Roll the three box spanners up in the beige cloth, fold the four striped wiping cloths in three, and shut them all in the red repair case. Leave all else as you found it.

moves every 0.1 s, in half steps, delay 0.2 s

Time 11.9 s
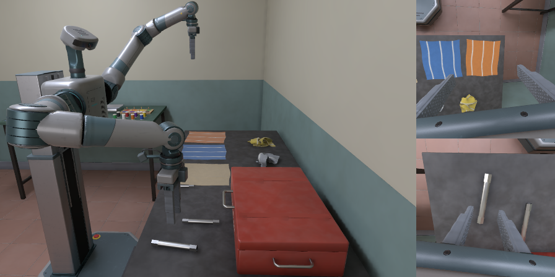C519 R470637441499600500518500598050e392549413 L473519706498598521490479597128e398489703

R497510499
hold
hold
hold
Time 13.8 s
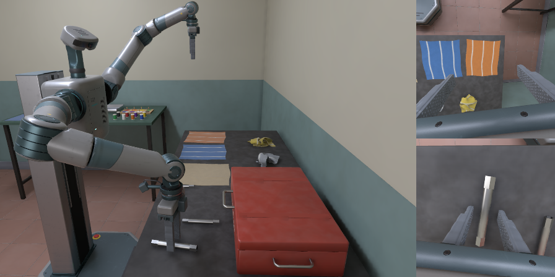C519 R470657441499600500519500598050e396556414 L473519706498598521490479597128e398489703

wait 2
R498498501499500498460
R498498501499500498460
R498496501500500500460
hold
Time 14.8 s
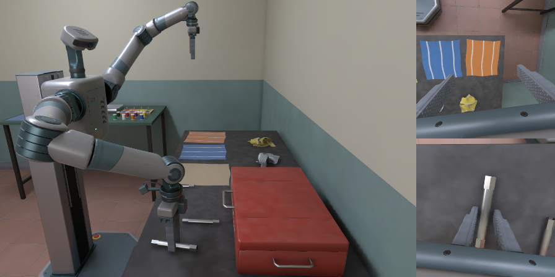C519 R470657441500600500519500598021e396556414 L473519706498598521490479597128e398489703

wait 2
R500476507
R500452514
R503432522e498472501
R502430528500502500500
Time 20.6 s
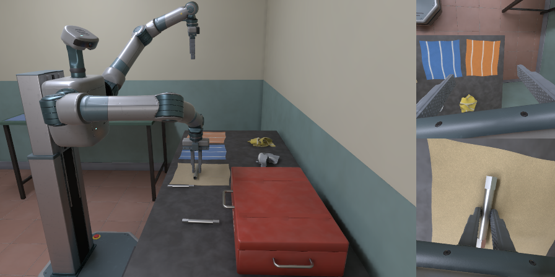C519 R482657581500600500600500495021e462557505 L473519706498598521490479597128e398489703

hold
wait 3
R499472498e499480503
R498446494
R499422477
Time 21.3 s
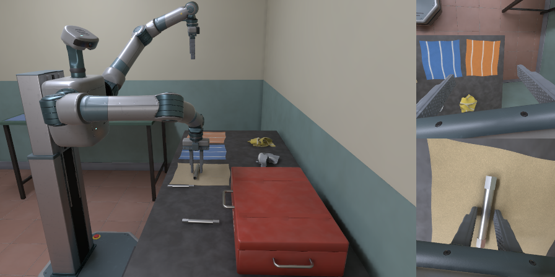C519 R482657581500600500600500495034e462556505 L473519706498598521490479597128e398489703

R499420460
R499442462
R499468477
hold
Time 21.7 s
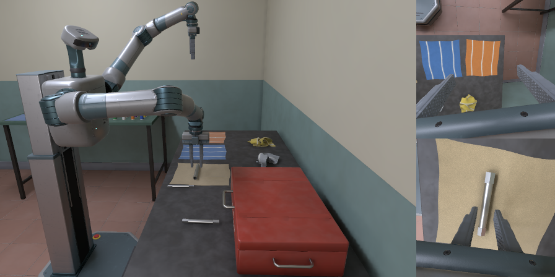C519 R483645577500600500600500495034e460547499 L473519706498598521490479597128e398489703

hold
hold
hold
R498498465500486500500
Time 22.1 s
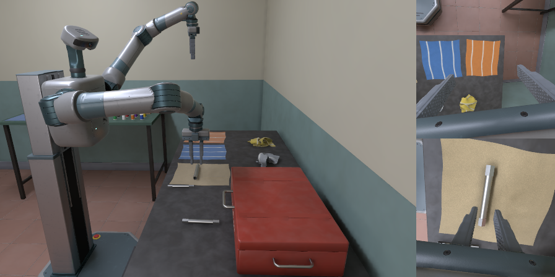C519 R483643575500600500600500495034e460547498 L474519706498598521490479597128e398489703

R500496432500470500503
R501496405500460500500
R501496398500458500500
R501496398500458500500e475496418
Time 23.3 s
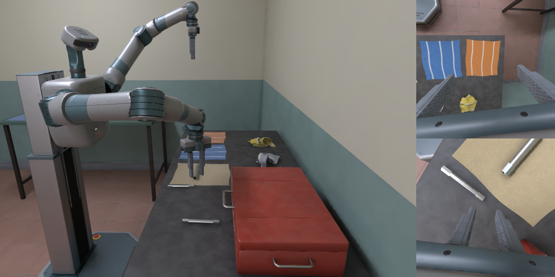C519 R485642535500600500585500553040e448546461 L473519706498598521490479597128e398489703

R502496400500456500503
R502496400500458500500
R500496401500458500500
R500496401500456500500
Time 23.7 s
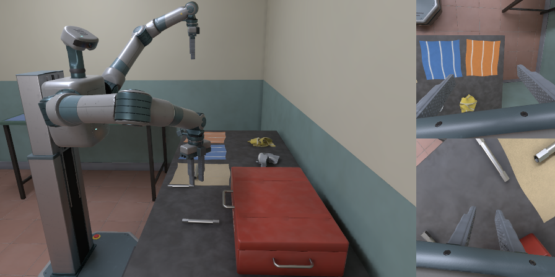C519 R485642518500600500568500573043e440546449 L473519706498598521490479597128e398489703

R500496401497456499500
R502496400497456499500e455504451
R502496400497458499503e454500454
R502496400500458500500
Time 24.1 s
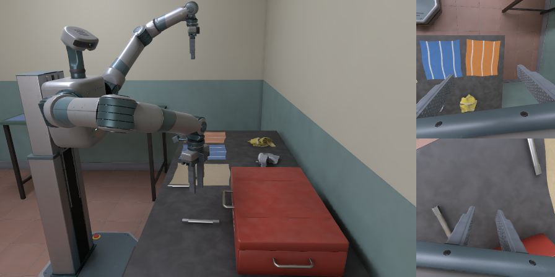C519 R486641501500600500547500588043e431548439 L473519706498598521490479597128e398489703

R500496401500456500500
R500496401500456500500
R501496405500458500500
R501498434500472500500
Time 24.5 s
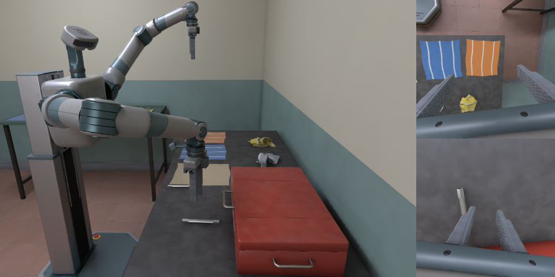C519 R487641484500600500523500597046e423549431 L473519706498598521490479597128e398489703

R500498464
R499498491
hold
R498498501497500499500
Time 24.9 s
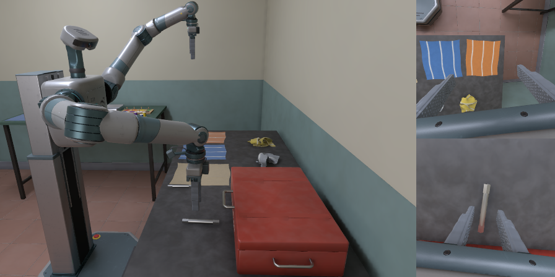C519 R487641474500600501508499600046e419550427 L473519706498598521490479597128e398489703

hold
hold
hold
hold
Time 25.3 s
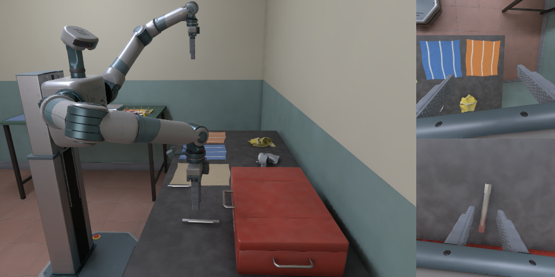C519 R487641474500600500507500600046e419550428 L473519706498598521490479597128e398489703

hold
R498498501
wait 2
R503520501
R507542500e518516512
R512560499e527524518
R514564500
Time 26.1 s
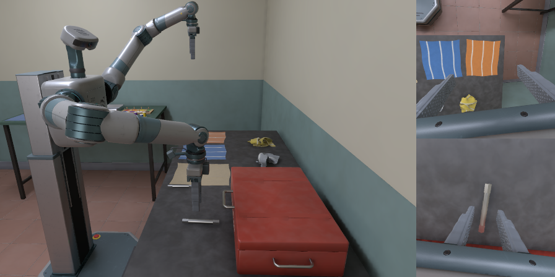C519 R488644474500600500507500600046e420551428 L473519706498598521490479597128e398489703

R510564500
R504562499
R500544500
hold
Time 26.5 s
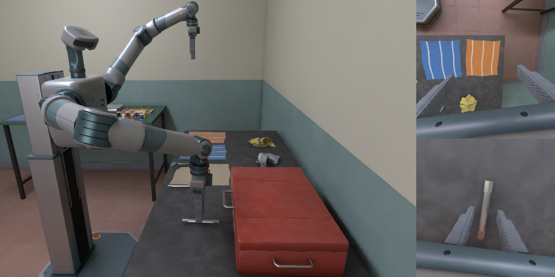C519 R490655474499600500508500600046e424555431 L474519706498598521490479597128e398489703

hold
hold
hold
R497498499500500500460
R497498499500500500460
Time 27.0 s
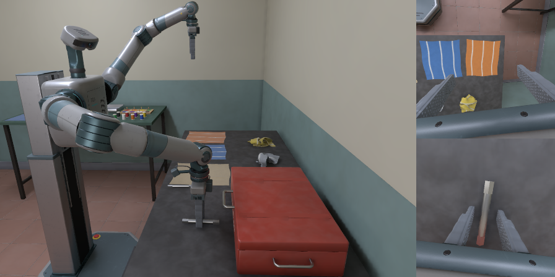C519 R490658474500600500507500600046e424557431 L473519706498598521490479597128e398489703

R497498499500500500460
R498498501500500500482
hold
hold
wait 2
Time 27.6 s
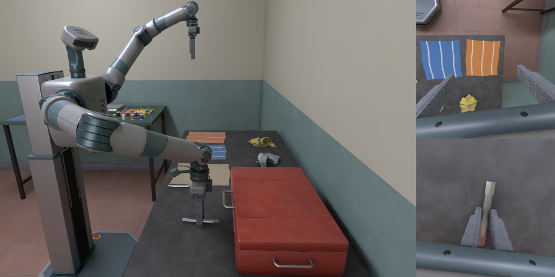C519 R490658474500600499508501600017e424557431 L473519706498598521490479597128e398489703

R493476507
R488452515
R485430520
R482428527500502500500
R485448549500514500500e510470510
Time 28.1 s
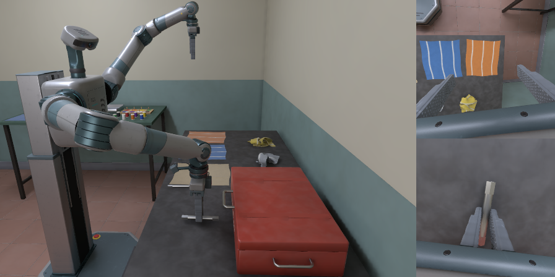C519 R489652476500600499508501600017e423554430 L474519706498598521490479597128e398489703

R485474573500528500500e531482527
R486492594501538502500e542490537
R488498600500542500500e550496546
R488498603502542499500e549494547
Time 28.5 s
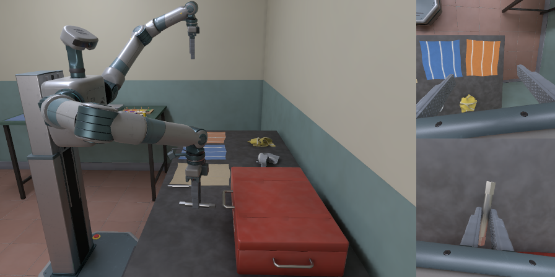C519 R486646488500600499523501597017e426550433 L473519706498598521490479597128e398489703

R486498601502542499500e548492550
R485498599502544499500
R485498599501544502500
R486498601500544500500
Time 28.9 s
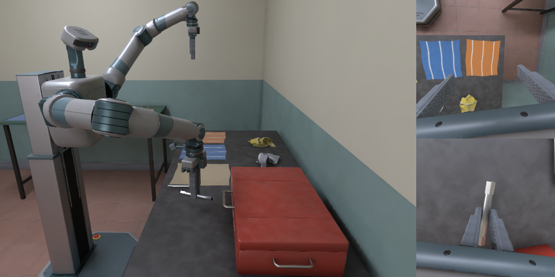C519 R484646504500600499544500590017e434549441 L473519706498598521490479597128e398489703

R486500601500542500500
R486500601502542499500
R485498599502544499500e548498571
R485498599502544499500
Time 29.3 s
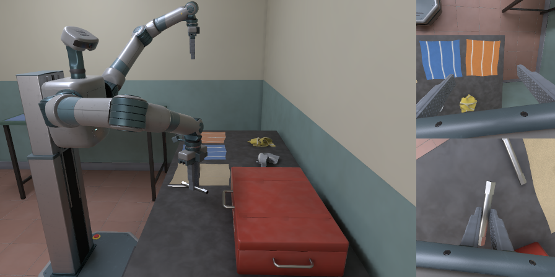C519 R482646521500600499566501575017e442549452 L474519706498598521490479597128e398489703

R485498599502544499500
R486500601502544499500
R486500601502544499500
R486500601500542500500
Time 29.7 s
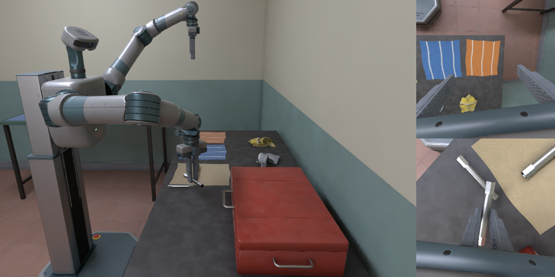C519 R480646538500600500583500556017e450548464 L473519706498598521490479597128e398489703

R485498599500542500500e537504586
R485498599502542499500e533502588
R485498599502544499500e530502591
R487498598502544499500e526504589
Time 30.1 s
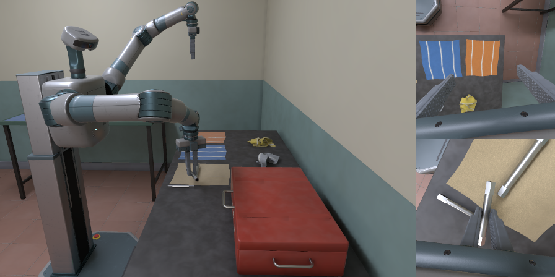C519 R477646555500600499594500533017e456549479 L474519706498598521490479597128e398489703

R487498598502544499500e523506591
R487498598502542499500e519506589
R486502594502540499500e516512588
R490522567502528499500e512522567
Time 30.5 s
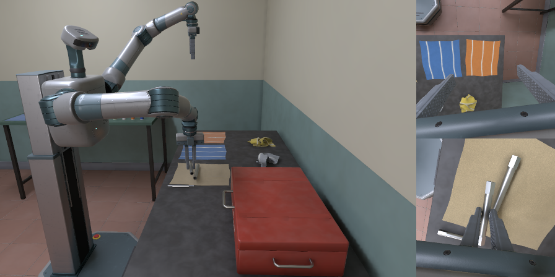C519 R475647573500600499600500507017e460549495 L473519706498598521490479597128e398489703

R494540533
R496538508
hold
R499504498500500500500
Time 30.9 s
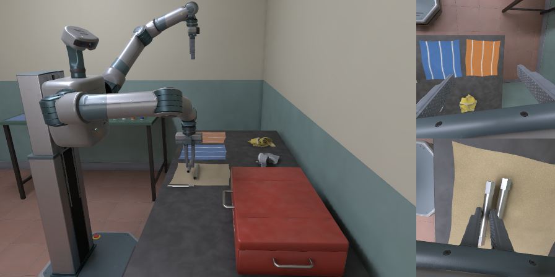C519 R474652581500600500600500495017e461553503 L473519706498598521490479597128e398489703

hold
R497498499
hold
hold
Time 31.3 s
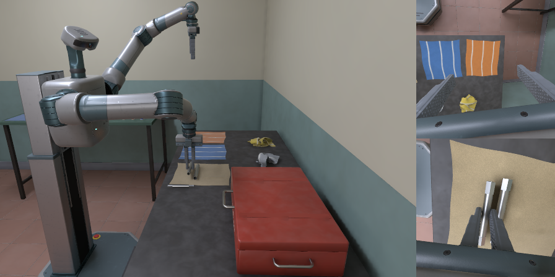C519 R474653581500600500600500495017e461554503 L473519706498598521490479597128e398489703

R498498497
R499498496
hold
R498498497
hold
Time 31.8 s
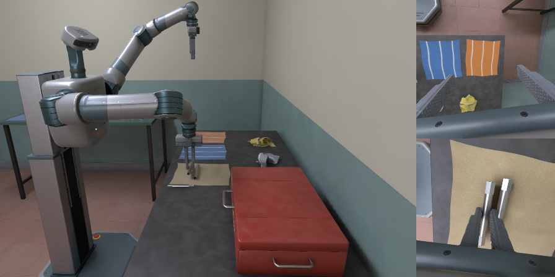C519 R474653581500600500600500495017e461554503 L473519706498598521490479597128e398489703

hold
R498508497
R499516498
R499526498
R499526498
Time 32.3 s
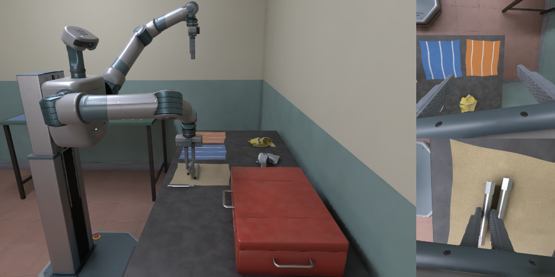C519 R474653581500600500600500495017e462555503 L473519706498598521490479597128e398489703

hold
R497508499
R497500499
hold
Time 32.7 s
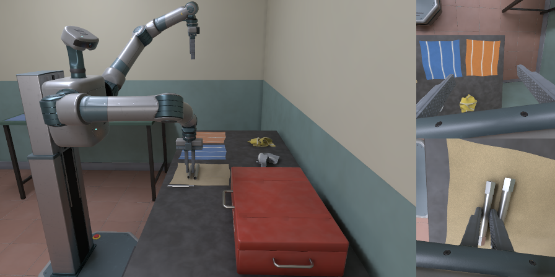C519 R474658581500600500600500495017e462557503 L474519706498598521490479597128e398489703

hold
R499498498500500500510
R497498499500500500507
hold
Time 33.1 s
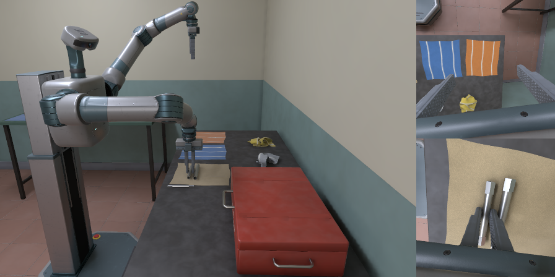C519 R474658581500600500600500495022e462557503 L473519706498598521490479597128e398489703

hold
hold
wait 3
R496484498
R496470498
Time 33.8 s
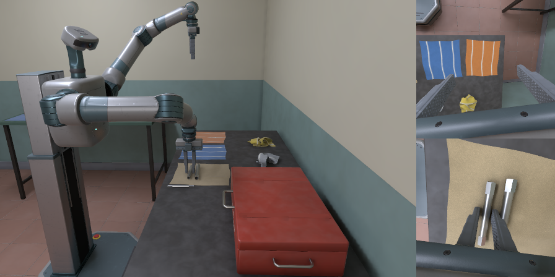C519 R474658581500600500600500495024e462557503 L473519706498598521490479597128e398489703

R498456497
R498452494
R497442481
R494436470
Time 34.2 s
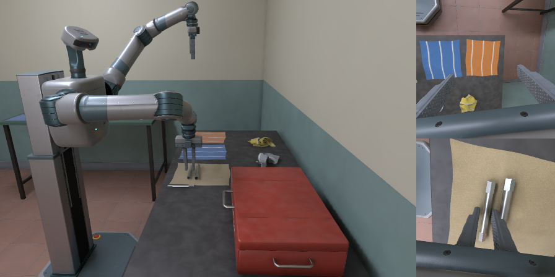C519 R474652581500600500600500495024e461553502 L473519706498598521490479597128e398489703

R493450471
R495470482
hold
hold
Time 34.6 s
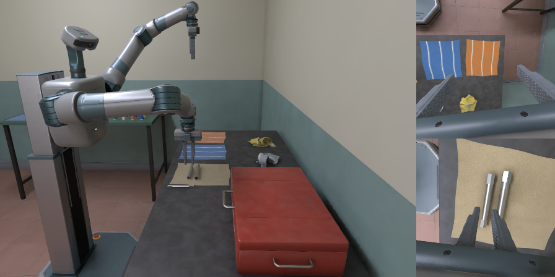C519 R473644577500600500600500495024e460548497 L473519706498598521490479597128e398489703

hold
hold
R497500488500486500500
R493500476500470500500e497496481
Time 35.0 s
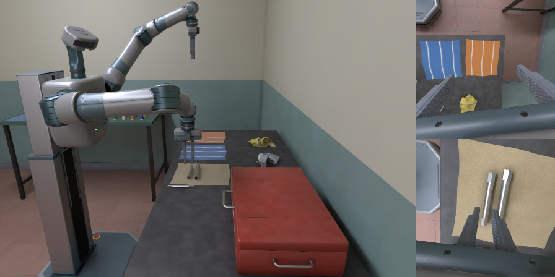C519 R473643577500600500600500495024e460548497 L474519706498598521490479597128e398489703

R490502468500460500500
R489500466500456500500
R489500466500456500500
R489500466500454500500
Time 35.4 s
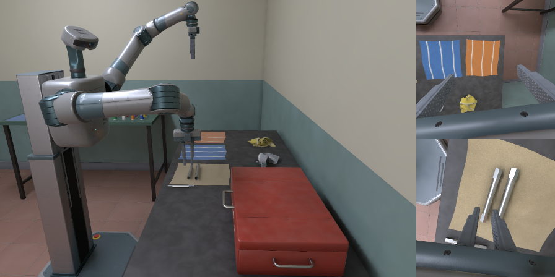C519 R472644572500600500599500515024e460547493 L473519706498598521490479597128e398489703

R489500466500454500500
R491502465500454500500
R489502466500456500500
R489502466500456500503
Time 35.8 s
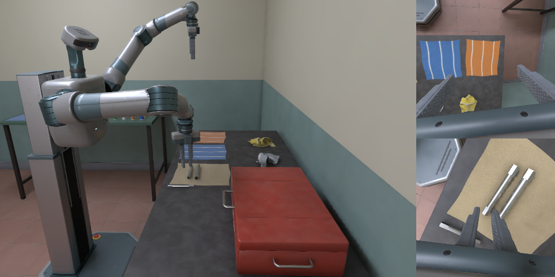C519 R471644567500600500591500541024e458547488 L473519706498598521490479597128e398489703

R489500466500456500500
R489500466500456500500
R491500465500456500500
R489500466500456500500e491498477
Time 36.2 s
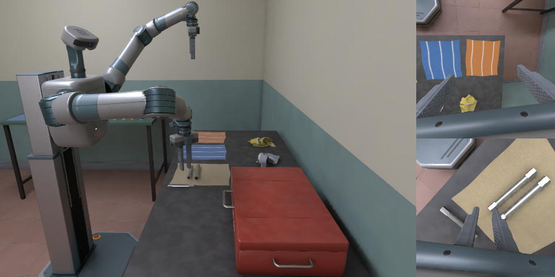C519 R469644561500600500577500563027e457548482 L473519706498598521490479597128e398489703

R489500466498454501500
R489500466498454501500
R489502466500456500500
R491502465500456500500
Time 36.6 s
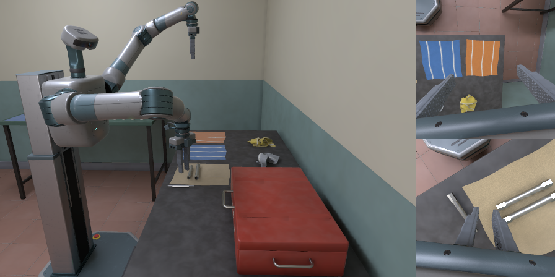C519 R468645556500600500558500582027e455547477 L473519706498598521490479597128e398489703

R489502466500456500500
R489500466500456500500
R489500466500456500500
R491500465500456500503
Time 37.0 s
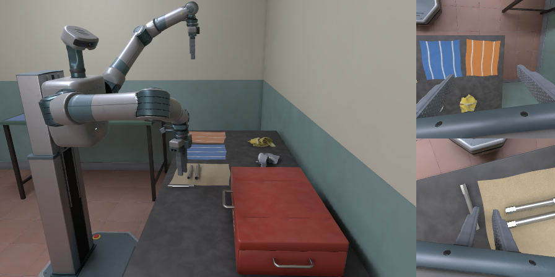C519 R467645550500600500531500595027e453548472 L473519706498598521490479597128e398489703

R489500466500454500500e486494473
R490500468500458500500
R493500478500470500500
hold
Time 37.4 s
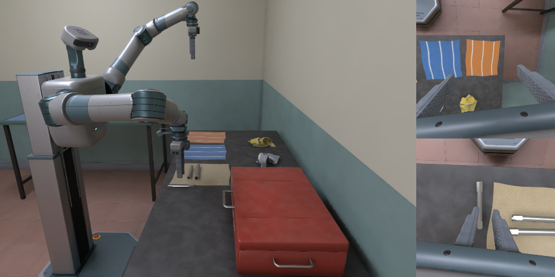C519 R465646545500600500508500600027e451547467 L473519706498598521490479597128e398489703

hold
hold
hold
hold
hold
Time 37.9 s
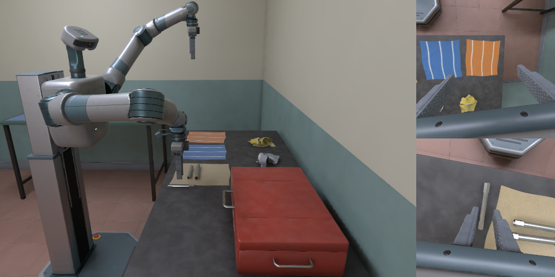C519 R465646544500600500502500600030e450547466 L473519706498598521490479597128e398489703

R499530496
R500560493
R500572493
R499558496
R499534498
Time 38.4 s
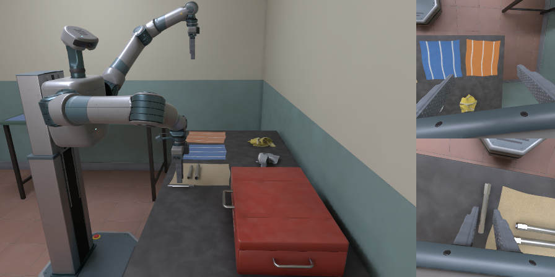C519 R465655543500600500502500600030e451552466 L474519706498598521490479597128e398489703

R496516498
hold
R499500498500500500500
R499498498
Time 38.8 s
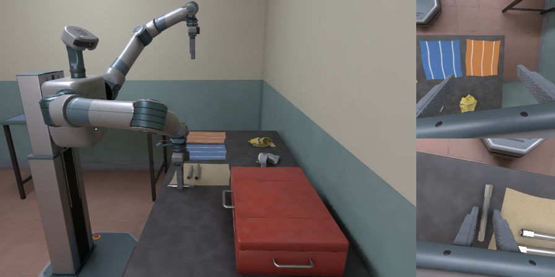C519 R465658543500600500502500600030e451556466 L473519706498598521490479597128e398489703

hold
R499498498500500500470
hold
hold
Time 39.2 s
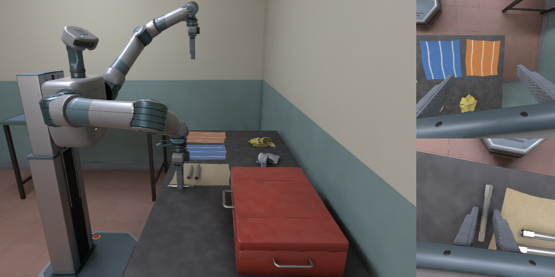C519 R465658543500600500502500600019e451556466 L474519706498598521490479597128e398489703

R497498499
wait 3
R499476503
R503454508
R505434511
